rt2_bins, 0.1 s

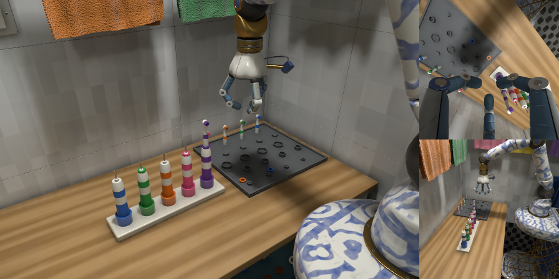R 501 -7 233, -1 0 -100, -19 98 0, 29, tips 0 -22 132, 19 11 132, -20 11 132. Base. Camera -53 477 567, 72 -48 -50, -56 -83 -2

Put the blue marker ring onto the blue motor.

0 128 110 124 129 128 137 203 128 128 128 128 128 128 128 128 128 128 128 128
